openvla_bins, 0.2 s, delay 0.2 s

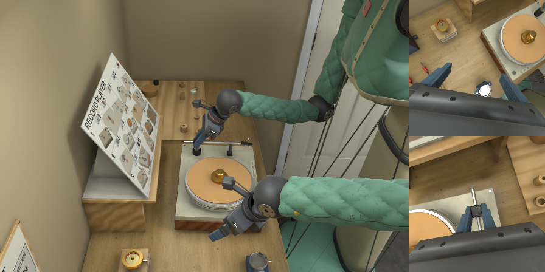R -28 21 1328, -53 67 53, 1 -62 79, 21. L 64 222 919, -40 46 80, 69 -43 59, 110. Base. Camera 1790, 4 -78 -62

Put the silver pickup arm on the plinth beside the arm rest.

128 128 129 128 129 127 84 128 128 128 128 128 128 255 128 128 128
